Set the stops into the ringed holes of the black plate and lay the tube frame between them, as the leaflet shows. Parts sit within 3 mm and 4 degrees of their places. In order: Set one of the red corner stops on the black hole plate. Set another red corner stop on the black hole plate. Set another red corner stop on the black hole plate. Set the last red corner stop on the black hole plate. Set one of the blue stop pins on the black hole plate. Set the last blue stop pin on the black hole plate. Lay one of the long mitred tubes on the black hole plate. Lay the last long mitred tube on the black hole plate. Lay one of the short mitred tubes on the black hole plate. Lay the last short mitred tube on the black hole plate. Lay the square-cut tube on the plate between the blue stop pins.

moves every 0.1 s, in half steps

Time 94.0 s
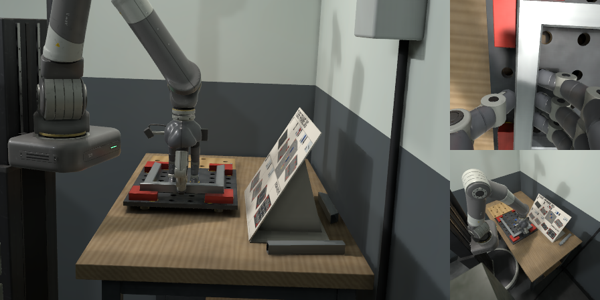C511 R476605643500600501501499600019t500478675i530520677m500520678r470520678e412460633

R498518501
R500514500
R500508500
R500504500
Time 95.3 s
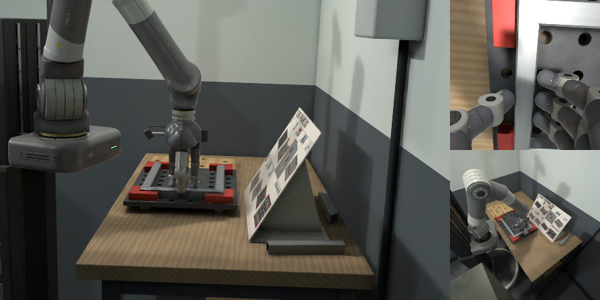C511 R476604643500600500502500600027t500474675i530524678m500524678r470524678e411460634

R502442510t500496500i500504500m500504500r500504500
R510442539500510500500t500490500i500510500m500510499r500510499
R518450571501520502500t500484500i500516500m500516499r500516499
R524470593501526502500t500477500i500523500m500523500r500523500
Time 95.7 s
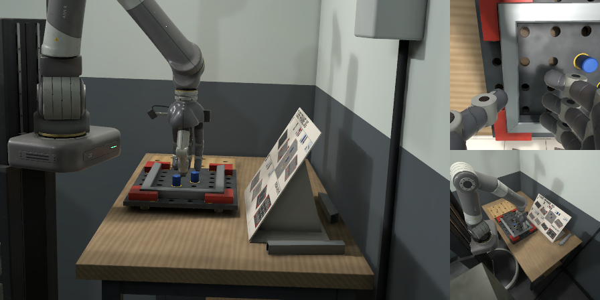C511 R478592651500600500509500600048t500463676i530535678m500535678r470535678e405456648

R527490598500530500500t500473500i500526500m500526500r500526500
R525500598501534502500t500478500i500521500m500520500r500520500
R525500598503536500500e550512474
R525500595502538499500i500505500e552514483
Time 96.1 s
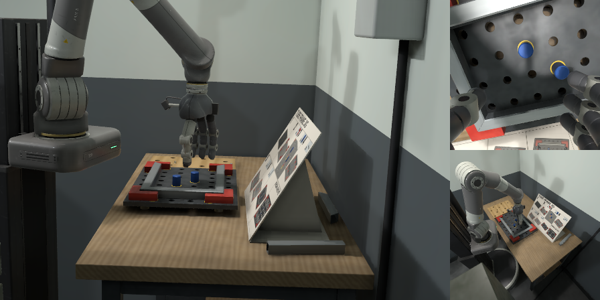C511 R483590673500600499534501594100t500438676i530561678m500561678r470561678e413457646

R524500590500538497500r500502500
R527500586499538496500
R526500579496536491500
R526502572494534487500
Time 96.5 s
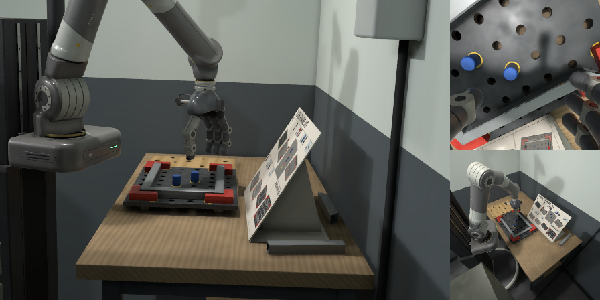C511 R489590692502600497560501580104t500435676i530563678m500562678r470563678e424460649

R532502570490534485500e548516530
R543502568486536483500e567526526
R553504565482540481500e582538530
R568506562479544478500e598554541
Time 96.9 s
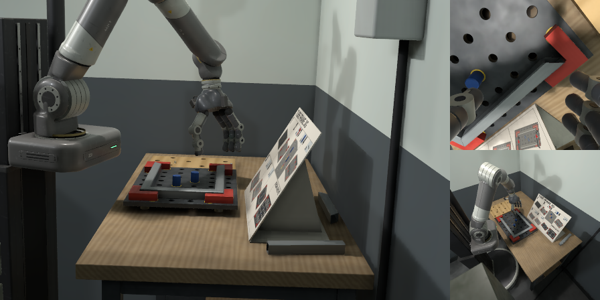C511 R498591706511598484580501560104t500435676i530563678m500562678r470563678e439466656

R584508556476546476500e604568557
R592510538473542475500e587568576
R595512521470540475500e568566589
R599512509468538476500
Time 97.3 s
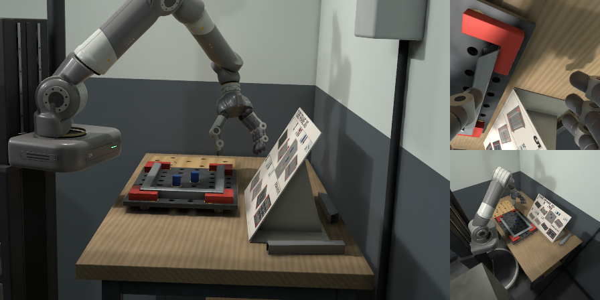C511 R518593715518590459595495530104t500435676i530563678m500562678r470563678e458481672

R604514498468536479500
R602518482469532483500
R596518467468530486500
R585520450473526490500
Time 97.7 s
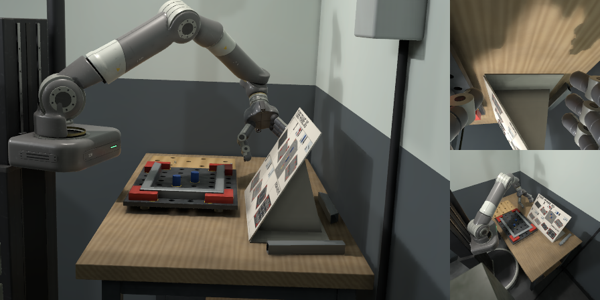C511 R540596711514575435599487506104t500435676i530563678m500562678r470563678e469501692

R571520438477522492500
R554516430484518494500
R539516434492514496500e524540486
R531514437498512497500
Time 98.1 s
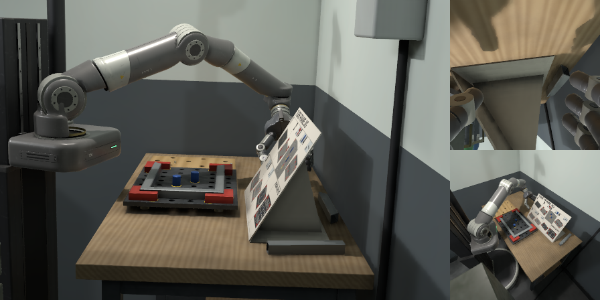C511 R552600698506566425598483493104t500435676i530563678m500562678r470563678e475515696

R528512439499512498500
R522510451
R515510462500502500500
R509504479
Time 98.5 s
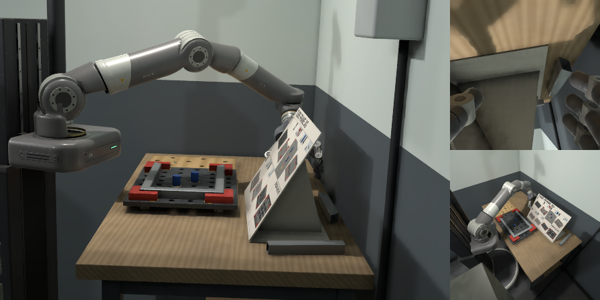C511 R557603687502566425598483487104t500435676i530563678m500562678r470563678e478519692

R504500492
hold
hold
R500500483500504500500
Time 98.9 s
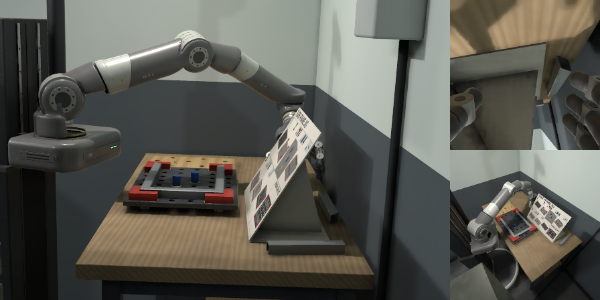C511 R557603686502566425598483487104t500435676i530563678m500562678r470563678e478519691

R503502466500512500500
R506504457500518500500
R507506454500522500500
R506510449500522500500
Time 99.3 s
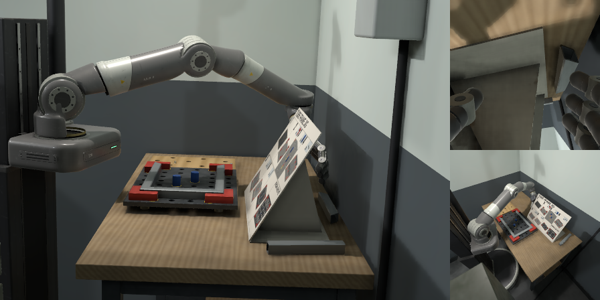C511 R558604678493566425595483475104t500435676i530563678m500562678r470563678e480523689

R506514449500518500500
R503520466
R501522484
R501518494499500498500
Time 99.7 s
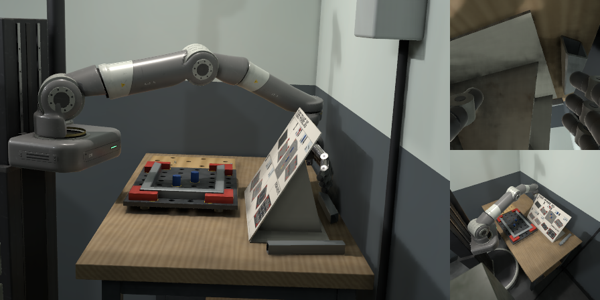C511 R559608670487566426593483468104t500435676i530563678m500562678r470563678e482528686

R502514499
R500508503
R499508506
R500506510
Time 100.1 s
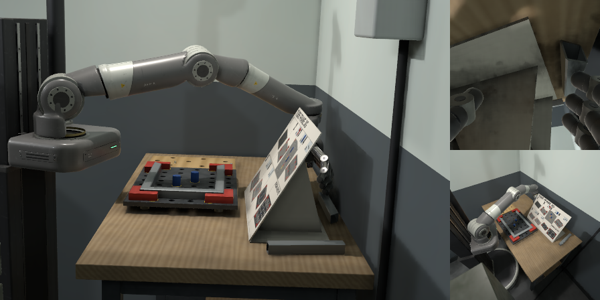C511 R559609670487566426592481467104t500435676i530564678m500562678r470563678e483529686

R498506514
R498506514
R498504511i500497500
R499504508i500496500
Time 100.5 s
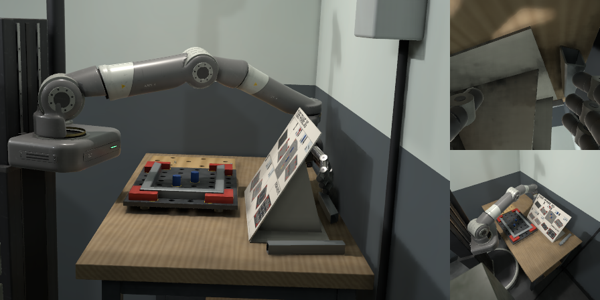C511 R559609673487566426592480467104t500435676i530566678m500562678r470563678e482530688

Ri500495500
hold
Ri500494501
hold
R497496500i500494501
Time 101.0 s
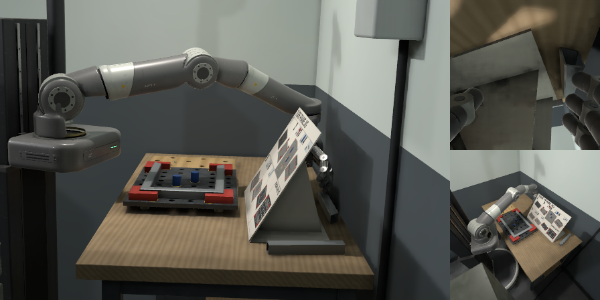C511 R559609673488566426592480467104t500435676i530565678m500562678r470563678e482530688

R500490497
R509490489504498499500i500495500
R515494482508496494500i500501500e505476465
R516500481510496490500i500503500e503470459
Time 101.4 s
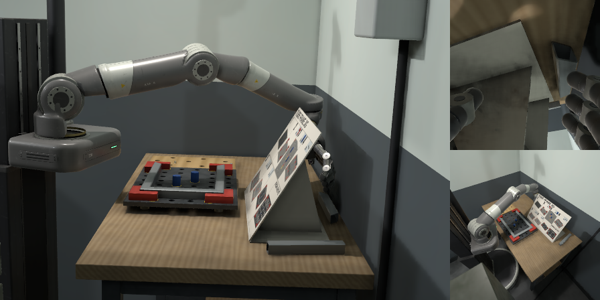C511 R562608671491569428593480468105t500435676i530560678m500562678r470563678e483527685

R515506482510498490500
R509510491507498495500
R503512498
R500510503502500499500
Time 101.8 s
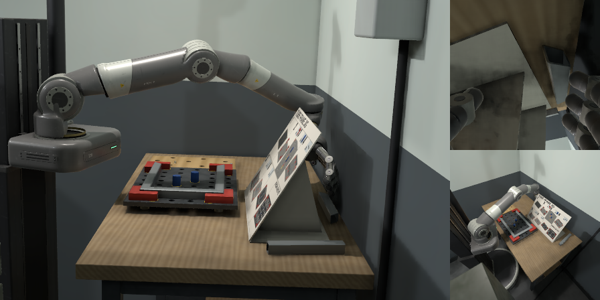C511 R563610669493572431592478468105t500435676i530562678m500562678r470563678e483525680

R496508508
R491504511
R487502516
R487500519i500499500
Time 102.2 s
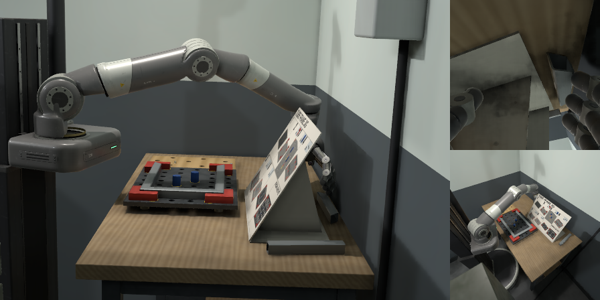C511 R561611672494572431592477468105t500435676i530564678m500562678r470563678e483524681

R485500518
R488500514
R491500511i500498500
R496494508i500497500
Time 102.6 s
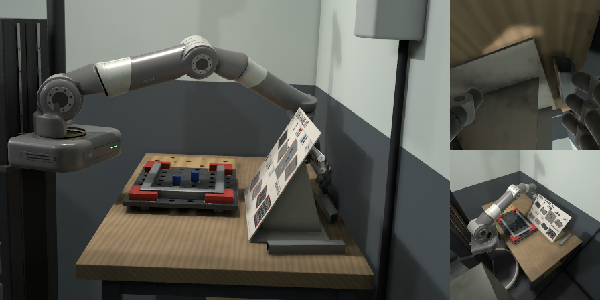C511 R559611675494572431592477468104t500435676i530564678m500562678r470563678e482522682

R500488503t500504500i500495500m500495500r500496500
R503482500499500498500t500512500i500488500m500488500r500488500
R506482501499498496500i500488500m500488500
R507490503499496496500i500488500m500488500r500488500
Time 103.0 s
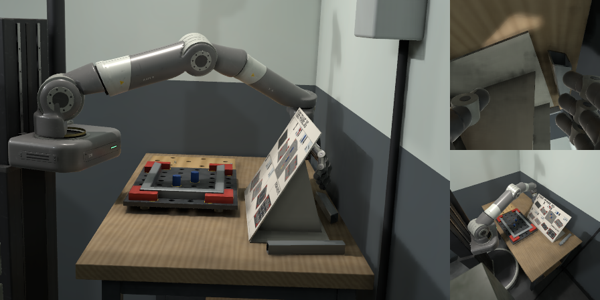C511 R560607676496572431592475469084t500444676i530553678m500552678r470552678e481520682

R507496503499496496500t500505500i500488500m500488500r500488500
R510500503500496493500t500504500i500488500m500488500r500488500
R510498503499496491500t500507500i500488500m500488500r500488500
R508496501499496491500t500511500i500488500m500488500r500488500
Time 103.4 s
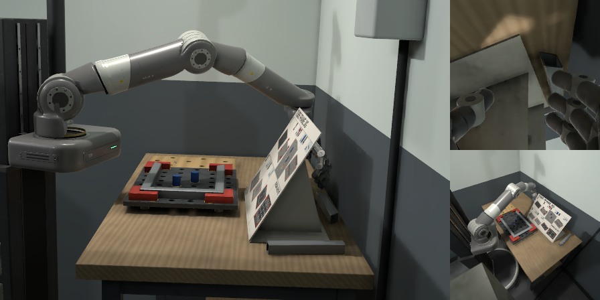C511 R562607676502571430591470472065t500450676i530539678m500538678r470538678e480519682

R510498503499496491500t500512500i500488500m500488500r500488500
R511498505499494491500t500512500i500488500m500488500r500488500
R510498503499494491500t500512500i500489500m500495500r500494500
R510498503499496491500t500512500i500495500m500495500r500494500
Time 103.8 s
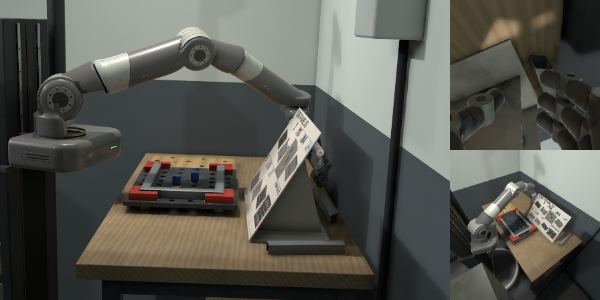C511 R564607677509570429590464476039t500464676i530525678m500526678r470527678e480516682

R510498503499496491500t500513500i500496500m500496500r500496500
R510500503499496491500t500503499m500497499r500497499
R508498501500496493500t500511496i500492498m500492498r500492498
R507498503498496494500t500502499i500499500m500499500r500499500
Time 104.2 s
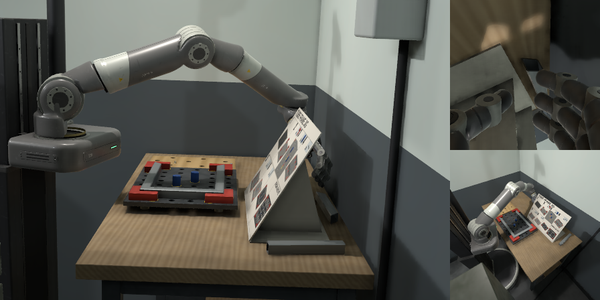C511 R567606677515569429589459479023t500474674i530520677m500520677r470520677e479515682

R506498501499498496500t500511497i500496499m500496499r500496499
Rt500499502i500503501m500503501r500503501
Rt500501500i500499500m500499500r500499500
Rt500497502i500503501m500503501r500503501
hold
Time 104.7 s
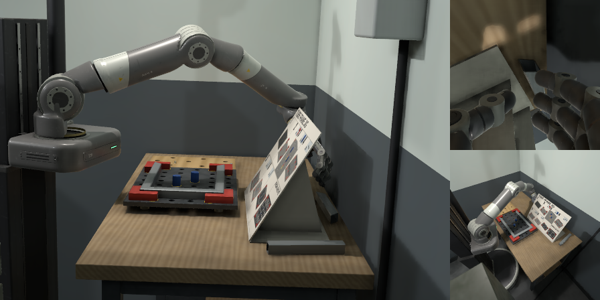C511 R567606678517569429588457479022t500476675i530521678m500521678r470521678e479515682

R502500499499500498500t500500501i500501500m500500501r500500501
R506502491499504491500t500502500i500498500m500499500r500498500
R509504481501510484500t500502500i500499500m500499500r500499500
R513504476501512480500t500504499i500497499m500498499r500497499
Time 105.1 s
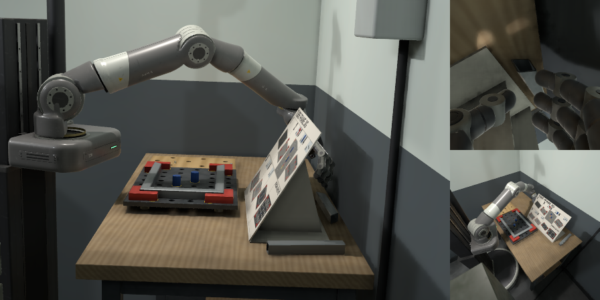C511 R569607675519567428583450475021t500477675i530520678m500521678r470521678e479515681

R514506478498512480500t500500501i500501500m500499500r500501500
R511512480496512481500i500501500m500500501r500501500
R508516480497512482500m500501500r500501500
R504518485498508490500
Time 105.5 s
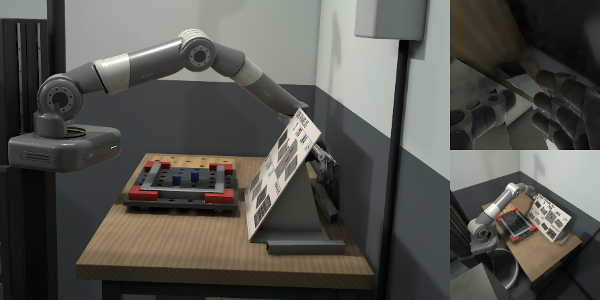C511 R571609670521563425573439469021t500477676i530521678m500521678r470521678e480517681

R503518490
R501516494e503508490
R498512494
R498510494
